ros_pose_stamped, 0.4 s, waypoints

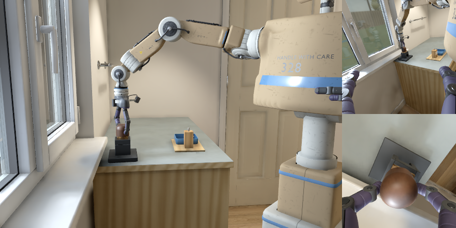R 334 -669 122, 0 0 -100, 18 98 0, 48, tips 0 -33 145, 0 32 146. L 270 106 322, 11 -99 -7, -98 -10 -18, 126, tips 0 75 146, 0 -74 147. Base. Camera 1037 348 389, -69 -71 -16, -72 70 0
right_pose: {position: {x: 0.3344, y: -0.6689, z: 0.1222}, orientation: {x: -0.088, y: -0.996, z: 0.000, w: 0.001}}
right_gripper: {position: 0.0478}
right_thumb: {thumb_x: 0.0000, thumb_y: -0.0327, thumb_z: 0.1454}
right_index: {index_x: 0.0000, index_y: 0.0318, index_z: 0.1461}
left_pose: {position: {x: 0.2697, y: 0.1060, z: 0.3218}, orientation: {x: 0.498, y: -0.536, z: 0.548, w: 0.405}}
left_gripper: {position: 0.1261}
left_thumb: {thumb_x: 0.0000, thumb_y: 0.0746, thumb_z: 0.1460}
left_index: {index_x: 0.0000, index_y: -0.0741, index_z: 0.1465}
base: {forward: 0.0000, left: 0.0000, turn_left: 0.000}

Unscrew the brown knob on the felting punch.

right_pose: {position: {x: 0.3336, y: -0.6693, z: 0.1221}, orientation: {x: 0.343, y: -0.939, z: 0.001, w: 0.000}}
right_gripper: {position: 0.0333}
right_thumb: {thumb_x: 0.0000, thumb_y: -0.0092, thumb_z: 0.1384}
right_index: {index_x: 0.0000, index_y: -0.0021, index_z: 0.1346}
left_pose: {position: {x: 0.2700, y: 0.1059, z: 0.3216}, orientation: {x: 0.498, y: -0.536, z: 0.548, w: 0.405}}
base: {forward: 0.0001, left: 0.0000, turn_left: 0.000}
